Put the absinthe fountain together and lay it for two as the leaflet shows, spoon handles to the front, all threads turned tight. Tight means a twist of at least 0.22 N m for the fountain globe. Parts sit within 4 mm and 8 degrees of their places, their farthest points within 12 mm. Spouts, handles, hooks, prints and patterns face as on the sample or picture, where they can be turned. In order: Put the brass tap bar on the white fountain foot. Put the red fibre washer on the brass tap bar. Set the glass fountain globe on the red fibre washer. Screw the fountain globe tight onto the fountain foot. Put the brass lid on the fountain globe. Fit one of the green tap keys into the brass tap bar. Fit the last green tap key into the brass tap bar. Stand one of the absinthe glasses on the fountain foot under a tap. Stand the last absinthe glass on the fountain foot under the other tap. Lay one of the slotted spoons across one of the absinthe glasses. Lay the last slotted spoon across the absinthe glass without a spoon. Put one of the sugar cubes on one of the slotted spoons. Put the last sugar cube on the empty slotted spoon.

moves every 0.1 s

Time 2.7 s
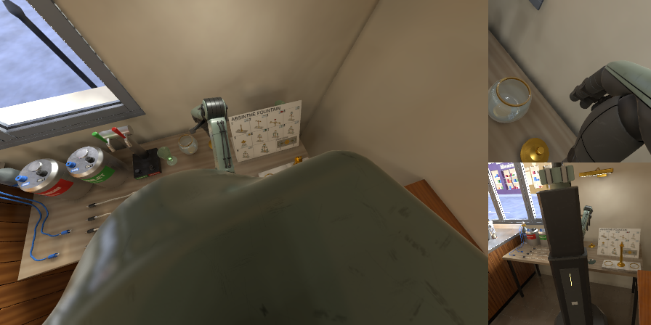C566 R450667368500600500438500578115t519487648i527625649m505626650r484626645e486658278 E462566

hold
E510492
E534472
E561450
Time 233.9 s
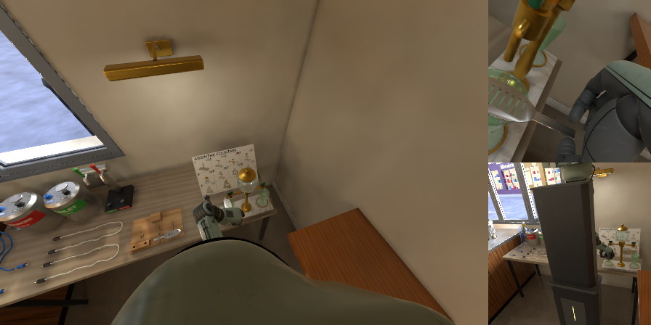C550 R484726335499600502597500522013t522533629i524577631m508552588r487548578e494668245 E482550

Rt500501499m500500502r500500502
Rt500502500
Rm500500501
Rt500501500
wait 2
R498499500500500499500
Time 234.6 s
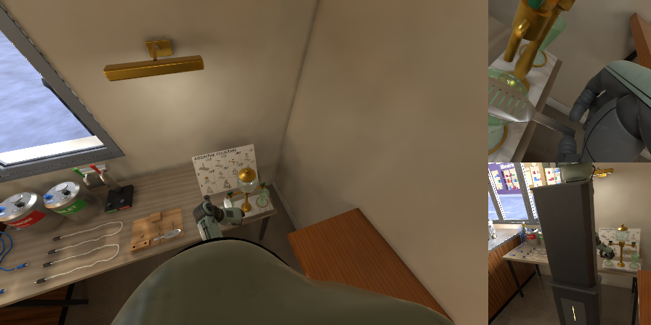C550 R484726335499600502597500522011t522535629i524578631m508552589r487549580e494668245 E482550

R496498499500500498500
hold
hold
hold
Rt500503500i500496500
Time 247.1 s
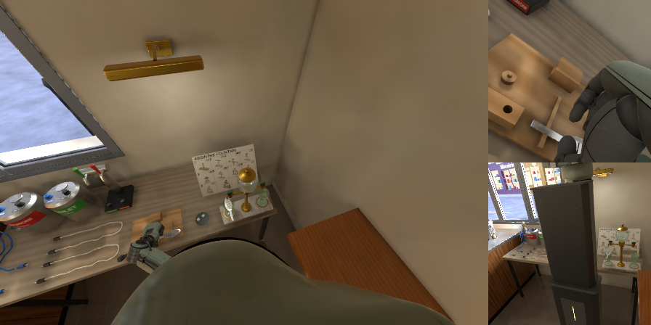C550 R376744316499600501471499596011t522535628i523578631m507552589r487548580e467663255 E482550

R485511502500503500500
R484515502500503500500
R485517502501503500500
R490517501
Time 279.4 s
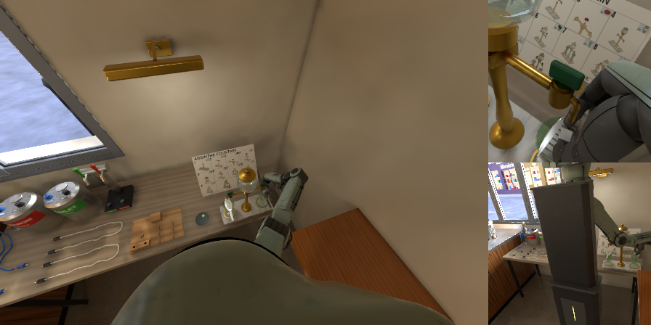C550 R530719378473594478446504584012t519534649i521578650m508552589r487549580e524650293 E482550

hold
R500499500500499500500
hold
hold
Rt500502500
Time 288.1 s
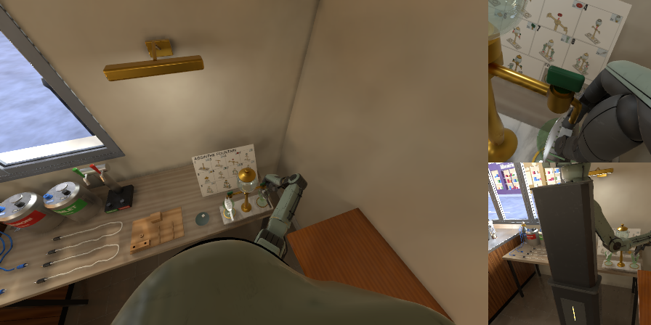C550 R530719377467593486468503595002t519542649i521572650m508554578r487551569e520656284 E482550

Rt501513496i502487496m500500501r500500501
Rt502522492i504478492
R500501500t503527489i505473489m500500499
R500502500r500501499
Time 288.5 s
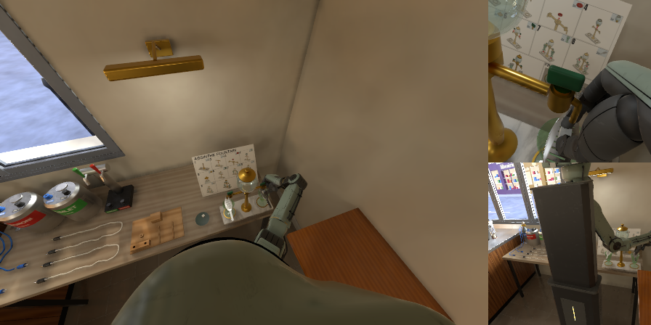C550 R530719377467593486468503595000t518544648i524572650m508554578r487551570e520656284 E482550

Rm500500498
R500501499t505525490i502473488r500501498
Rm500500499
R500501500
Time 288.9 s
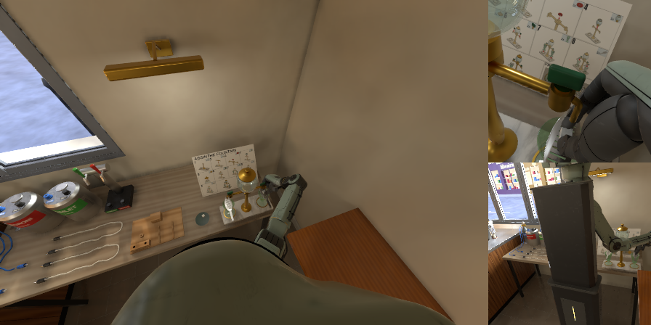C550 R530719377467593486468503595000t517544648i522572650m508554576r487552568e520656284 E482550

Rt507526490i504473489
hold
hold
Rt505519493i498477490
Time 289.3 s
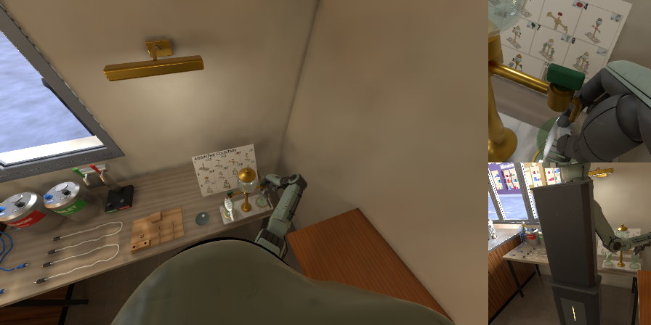C550 R530719377467593486468503595000t518544648i528571650m508554576r487552567e520656284 E482550

Rt502506498i498492497
Rt501500500i500501500
Rt501500500i501501500
Ri501501500
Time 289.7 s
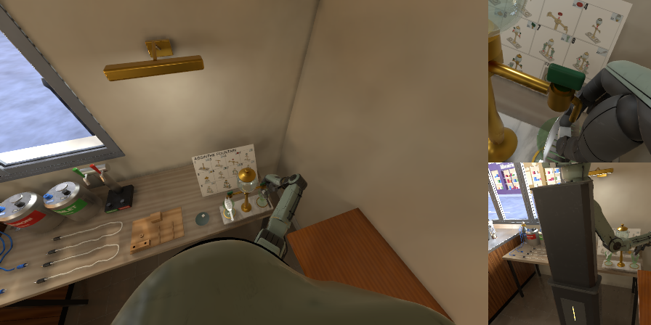C550 R530719377467593486468503595003t518542648i526573651m508554576r487552567e520656284 E482550

Rt500499500
Rt500497500i501502500
Rt500493500i499505500m500499504r500498503
Rt501494500i496505500m500499508r500499506
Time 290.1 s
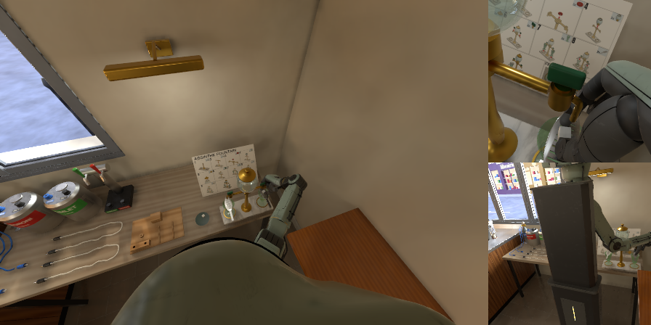C550 R530719377467593486468503595009t518537648i526577651m508553579r487551569e520656284 E482550

Ri496502500m500498509r500499506
Ri496500500m500500507r500499507
Rm500500505r500499505
Rr500499504
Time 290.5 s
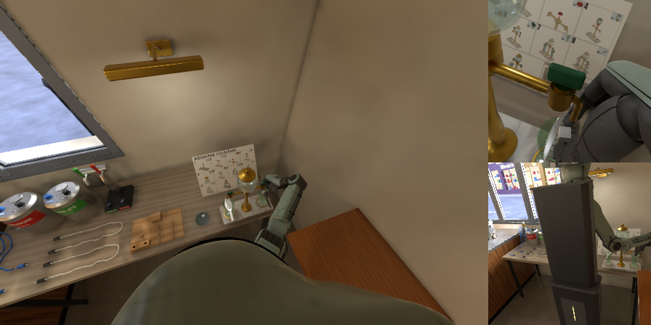C550 R530719377467593486468503595011t519535648i521578651m508552588r487549578e520656284 E482550

Rr500499503
Rt501500501
Rm499501501
R500500500500497500500t501500500
R499500500500494500500
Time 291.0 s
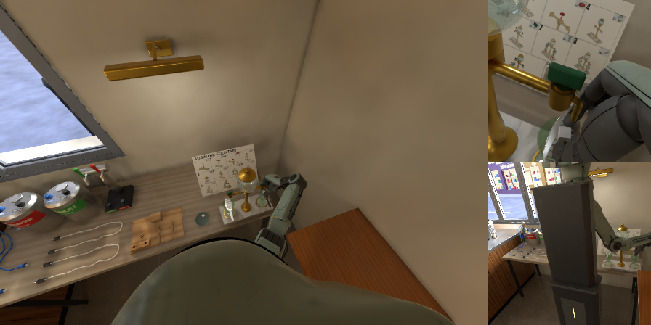C550 R530719377468594485465503594012t520535649i521578651m508553590r487548580e520656285 E482550

R499499501500491500500
R499499502500489500500
R499498502500488500500
R498499501500488500500
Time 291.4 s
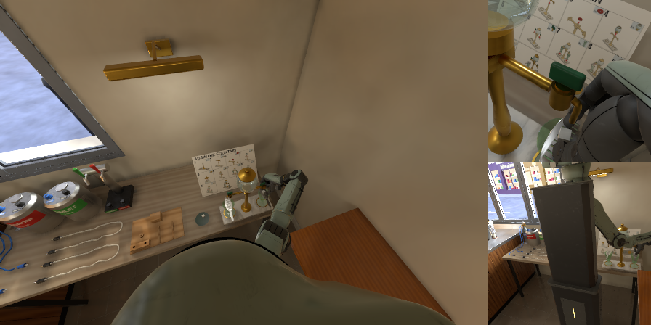C550 R530719378471593480450503587012t520535648i521578651m507553590r487548580e523652291 E482550

R499499501500491500500
R500499501500494500500
hold
hold
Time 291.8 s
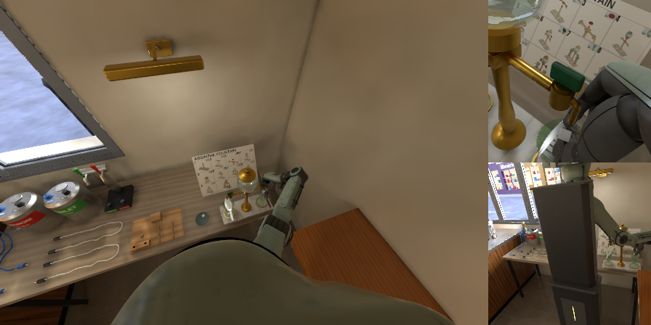C550 R529719378472593478444503582012t520535648i521578651m507553590r487548580e525648295 E482550

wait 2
Rt500501500i500497499
Rt500504500i500493499
Ri500494500
Rt500504500
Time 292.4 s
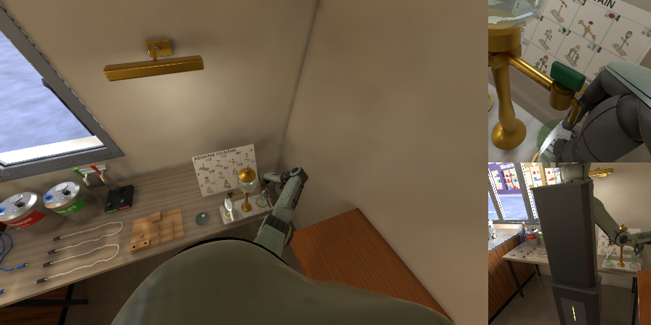C550 R529719378472593478444503583005t520538649i521572650m507553590r487548580e525649295 E482550

Rt500504500i501496500
Rt500504500i501494500
Rt500502499i500496499m500500499r500500499
Rt500505498i500494497m501500496r500500497
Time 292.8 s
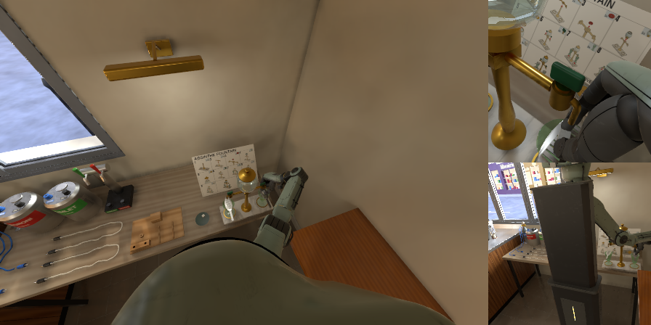C550 R529719378472593478444503583004t520539649i521570651m508553589r487548579e525649295 E482550

Rr500500496
Rt501508498i501494498m500500496r500500496
Rm500500496r500500497
Rm500500496r500500497
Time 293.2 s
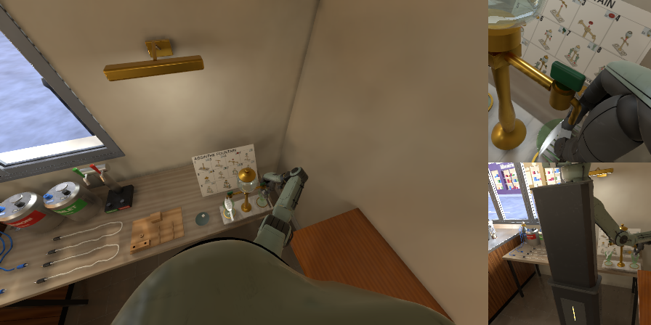C550 R529719378472593478444503583003t520540648i521570650m508553583r487549574e525649295 E482550

Rm500500496r500500497
Rm500500496r500501497
R500499500500502500500
R500498499499505501500m500500498r500501498
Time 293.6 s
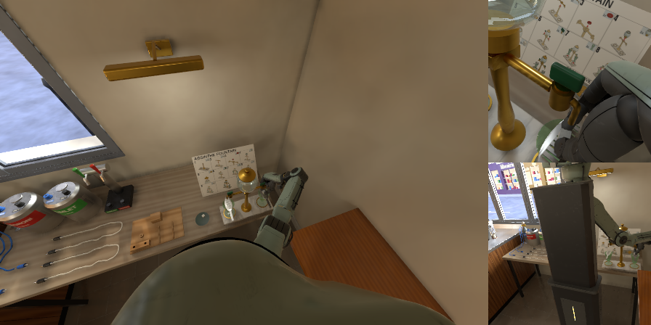C550 R529718378471593478446503584003t520540648i521570650m508553579r487550571e525649294 E482550

R501498499499509501500
R502498499500513502500r500501498
R501500499500514502500
R501501499500513502500
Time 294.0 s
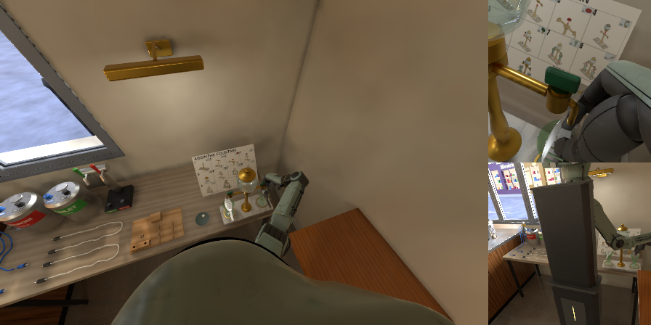C550 R530718378465592484462502593003t520540648i521570650m508553578r487551569e522653289 E482550

R501502499500510501500
R500502499500506501500
R500501500500503500500
hold
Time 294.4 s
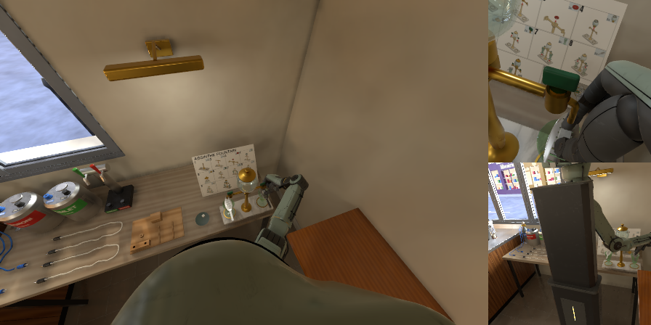C550 R530719378463592487470502595003t520540648i521570650m508553578r487551569e521655285 E482550

R500500500
hold
Rt501505499i501495499
Rt500502500i500498500
Rt500499500i500500499
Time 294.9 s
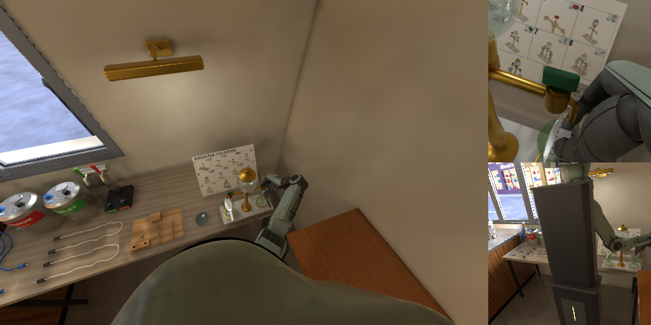C550 R530719378463592486470502595004t520539649i521571650m508553578r487551569e521655285 E482550

Ri500501500
Rt500499500i500501500
Ri500501500
Rt500497500i499503500
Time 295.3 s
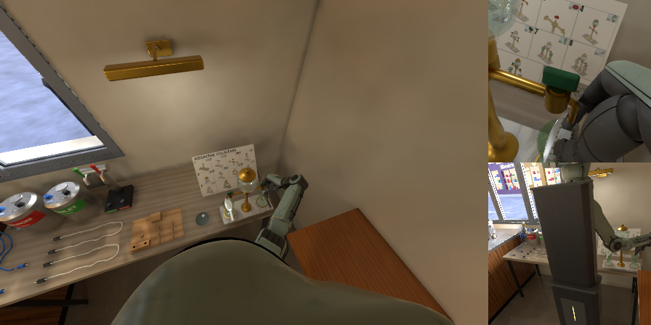C550 R530719378463592486470502595006t519538649i521572650m508553578r487551569e521655285 E482550

Rt500497500
Ri499504500m500500502r500499503
Rm500501504r500499506
Ri500502500m500501505r500499507
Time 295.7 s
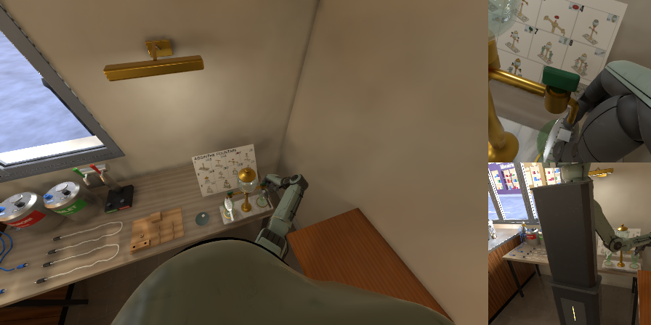C550 R530719378463592486470502595011t519535649i521577650m508554581r487549573e521655285 E482550

Rm500501505r500499506
Ri500501500m500500503r500499504
Rm500500503r500499503
hold
Rm499500502
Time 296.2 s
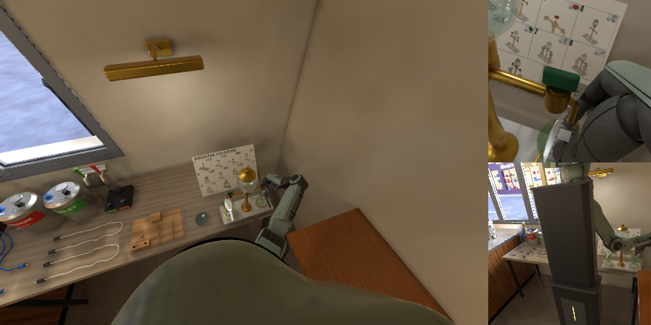C550 R530719378463592486470502595012t519535649i521578650m508554587r487548579e521655285 E482550

Rm499500502
R500499500t500498500i499501500m500499502
R503493501t500497500i499503500
R506485502500501500500m500499501
R511477503499503501500m500499501
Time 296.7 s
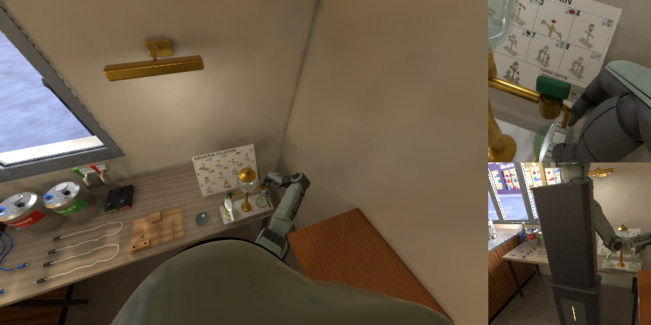C550 R532714378463592487471502596015t519532649i520581650m508553589r487548579e521655285 E482550

R516474502499506501500
R518482498498511500500
R516494492497516500500
R511503487496518501500
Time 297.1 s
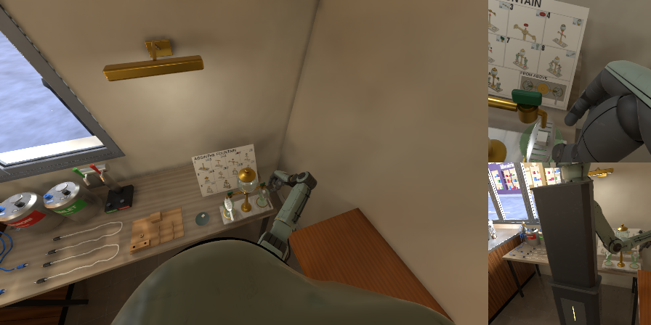C550 R539708377460591491490505599015t519532649i520581650m508552590r487548579e521656282 E482550

R506508483496518500500
R498510477495517499500
R490510471495517499500
R480507466494516499500
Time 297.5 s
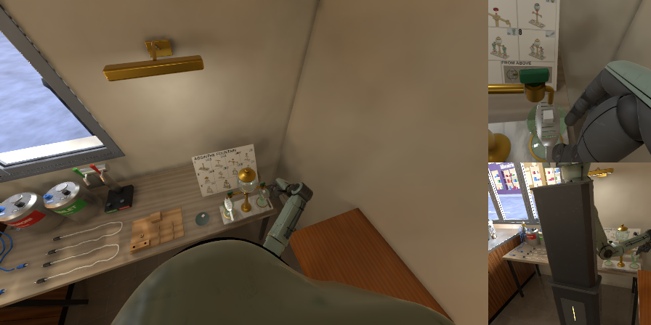C550 R537712366459591495517513598015t519532649i520581650m508552590r487548579e513663269 E482550

R472505462493513499500
R465503462493511498500
R461501464494509498500
R457499468494508499500
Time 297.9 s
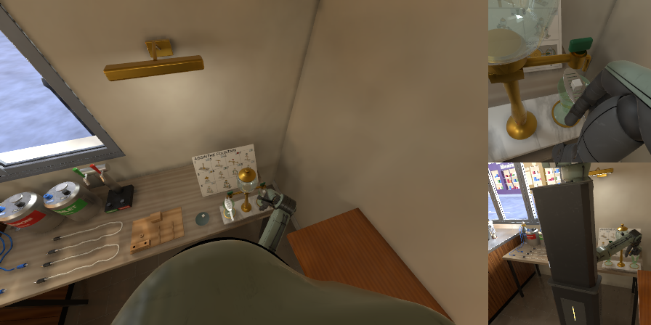C550 R522713349461592494534521592015t519532649i520581650m508552590r487548579e500668250 E482550

R455498472494507500500
R453498476494506500500
R451498480495506500500
R451498485496506500500
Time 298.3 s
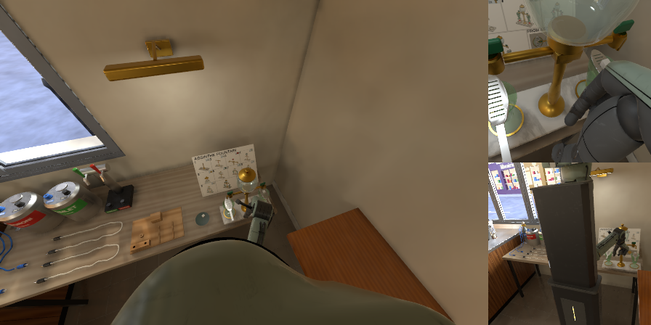C550 R501712339461592491543527586015t519532649i520581650m508552590r487548579e493668235 E482550

R451499489496505501500
R451501494497505501500
R451502499498505502500
R450505503500504502500
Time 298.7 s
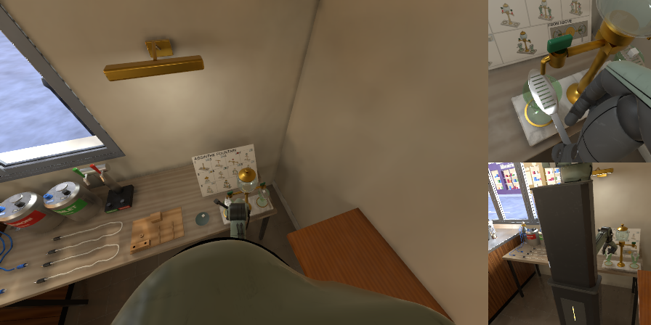C550 R479712337460591491550530581015t519532649i520581650m508552590r487548579e496667230 E482550

R449508506503504502500
R451514508506504502500
R453520509509503502500
R457526510512503502500
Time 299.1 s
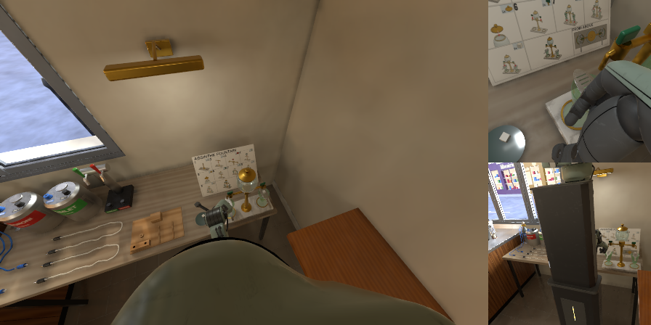C550 R457719341458591503554522581015t519532649i520581650m508552590r487548579e499667232 E482550

R460532510515503502500
R465536510515503502500
R470536510513503502500
R477533509510502501500
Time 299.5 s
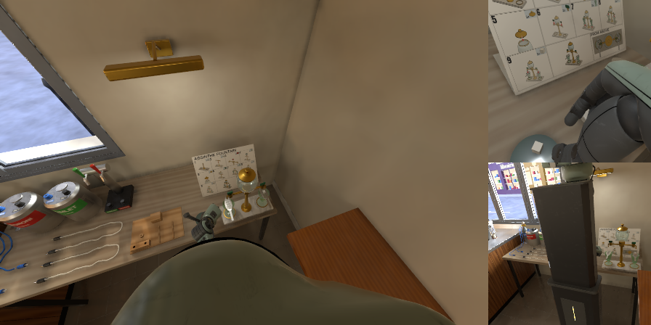C550 R442734346457588522557507582015t519532649i520581650m508552590r487548579e500668235 E482550

R484530507506502500500
R490523506503502501500
R494515505
R498507503
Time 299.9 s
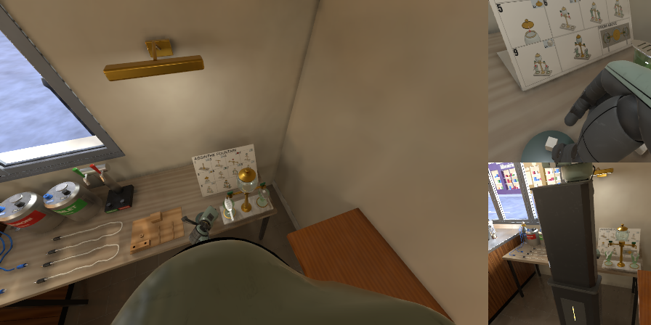C550 R438743348457586527559504581015t519532649i520581650m508552590r487548579e497668240 E482550

hold
hold
hold
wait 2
R497504504500498500500i500499500
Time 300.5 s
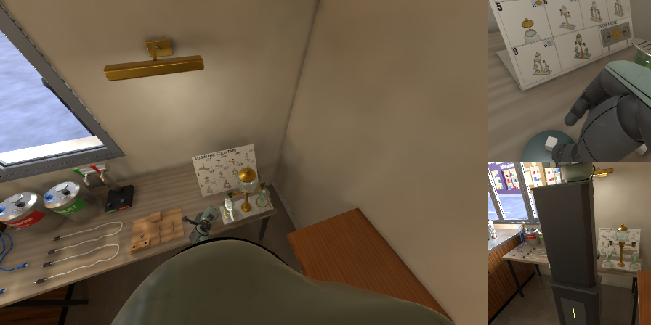C550 R438743348457586527559504581015t519532649i520581650m508552590r487548579e497668241 E482550

R494509507500497500500
R493514508500497499500
R493516507500496500500
R495515505
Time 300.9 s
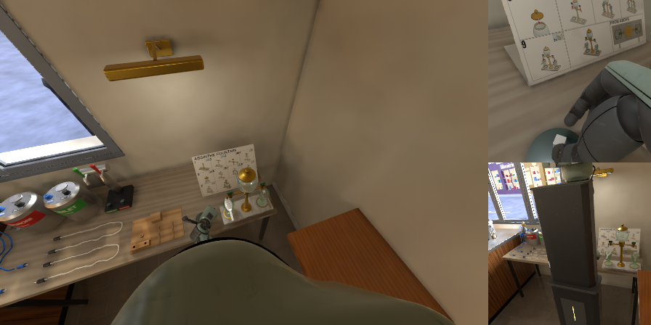C550 R435749351456587524554504584015t519532649i520580650m508552590r487548579e494668245 E482550

R497513502
R498510501
R499508501
R499505500
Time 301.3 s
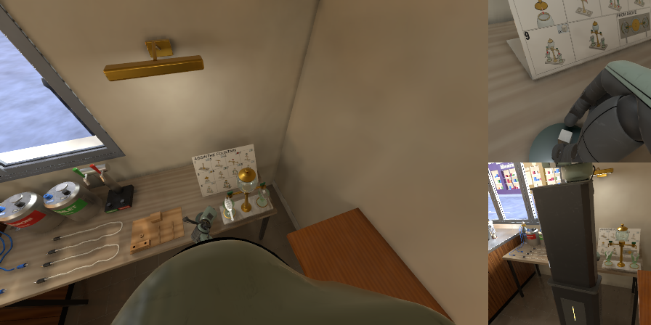C550 R434754352456586524554504584015t519532649i520580650m508552590r487548579e492668248 E482550

hold
hold
hold
Rt500504500i500496500
Rt501505500i501494500
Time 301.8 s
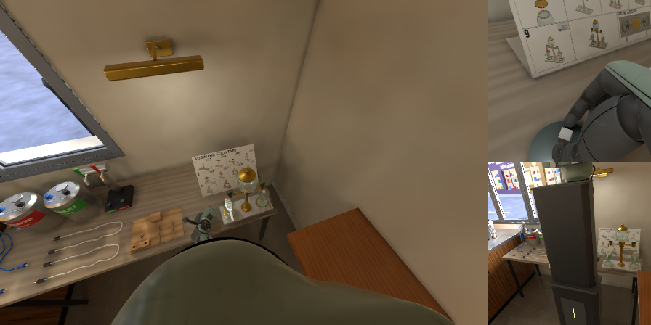C550 R434754352456586524554504584012t519534649i520578650m508552590r487548579e492668248 E482550

Rt500505500i501494500
Rt500504500i501494500
Rt500504500i501494500
Rt500504500i501494500
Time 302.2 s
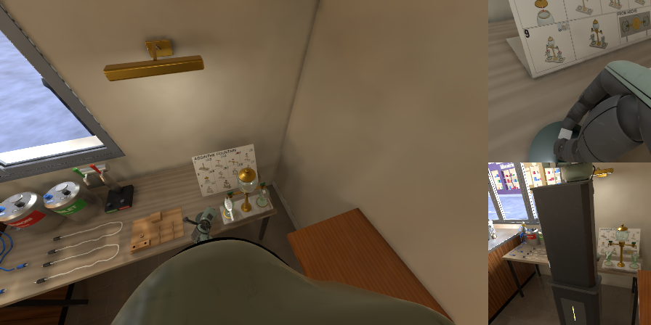C550 R434754352456586524554504584004t520539649i522571651m508552590r487548579e492668248 E482550

Rt500501499i500498499
Rt500505499i500495498m500500498r500501498
Rt501507498i501494498m500499496r500500496
Ri501493498
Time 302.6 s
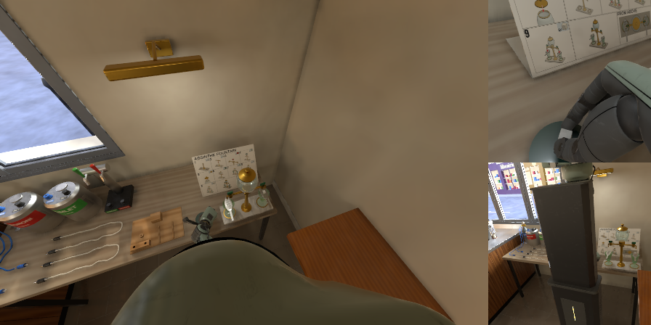C550 R434754352456586524554504584003t519539649i522570650m508552587r487548576e492668248 E482550

Rm500500496r500500497
Rm500500496r500500497
Rm500500496r500500497
Rm500500496r500500497
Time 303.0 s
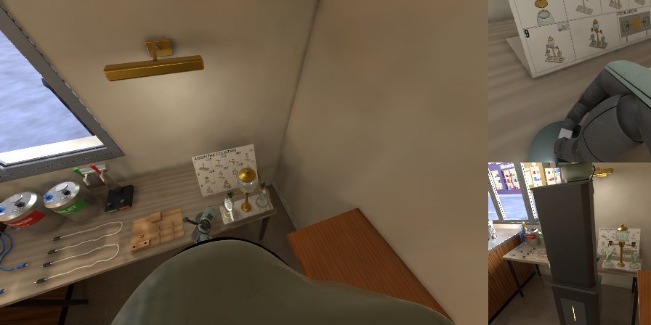C550 R434754352456586524554504584002t520539648i521570650m508552582r487548573e492668248 E482550

hold
R500497500m500501497r500501498
R500492500
R500486500
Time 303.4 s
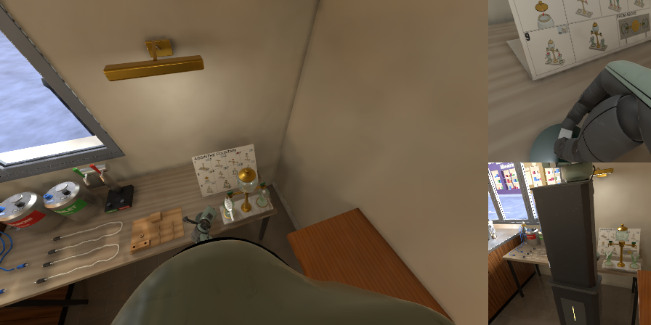C550 R434752352456586524554504584003t520539648i521570650m508553578r487549570e492668247 E482550

R501481500m500501499r499502499
R502475500500502500500
R505469498500505499500
R512466496500508499500
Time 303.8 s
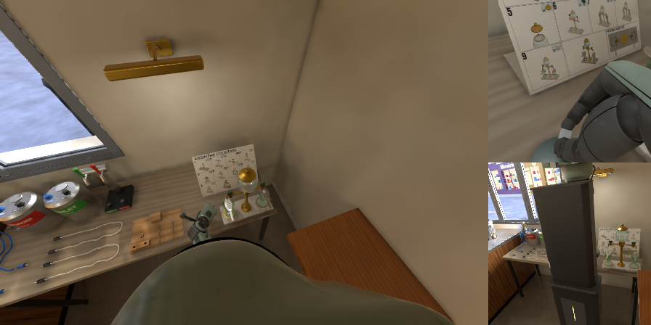C550 R436740351458587526558504581003t520539648i521570650m508554578r486551569e495668244 E482550

R521467494500513499500
R526470492499516498500
R527471492498517497500
R528473494497517496500
